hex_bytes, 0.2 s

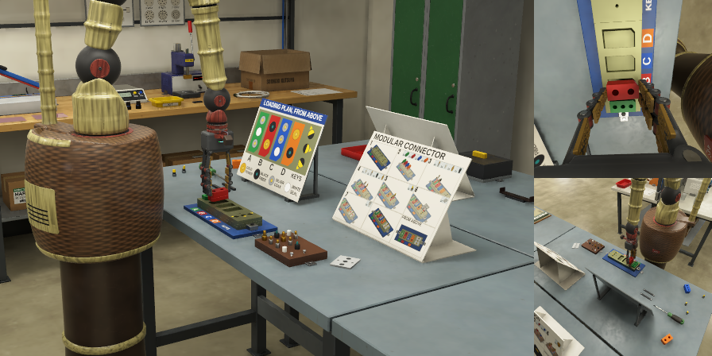R -154 637 2262, -1 100 0, -86 -1 -50, 57. Base. Camera 725, 0 26 97, 100 0 0

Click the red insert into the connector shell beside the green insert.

8047F982080E8077F1A65800800800
